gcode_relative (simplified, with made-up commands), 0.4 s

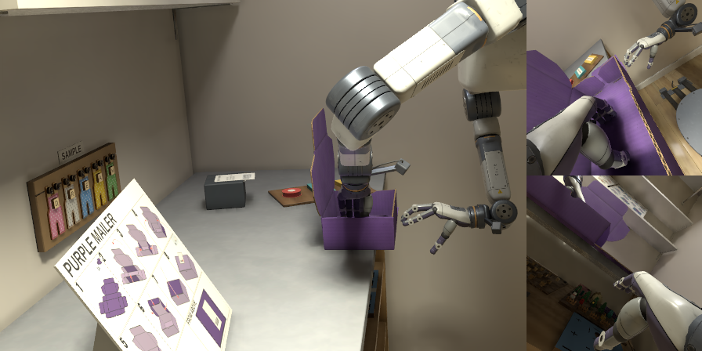R 221 -244 712, 77 4 -64, 64 4 77, 96, tips 16 -10 123, 21 99 126, 4 104 125, -13 105 122, -28 103 103. L 354 20 817, 0 0 -100, -11 99 0, 64, tips 15 -6 124, 21 -86 125, 4 -85 125, -13 -86 122, -28 -88 109. Base. Camera 248 1558 1335, 21 -95 -23, -98 -19 -8

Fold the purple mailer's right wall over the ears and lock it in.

T1 G91 G1 X32.6 Y-10.3 Z23.3 A0.0 B0.0 C0.5 S96.0
T1 M100 (thumb) -0.3 1.9 1.1
T1 M100 (ring) 0.1 -1.4 -0.1
T2 G91 G1 X0.0 Y0.0 Z0.0 A0.0 B0.0 C0.0 S49.3
T2 M100 (thumb) 0.0 1.1 0.8
T2 M100 (index) 0.0 -1.1 0.9
T2 M100 (middle) 0.0 -1.9 0.6
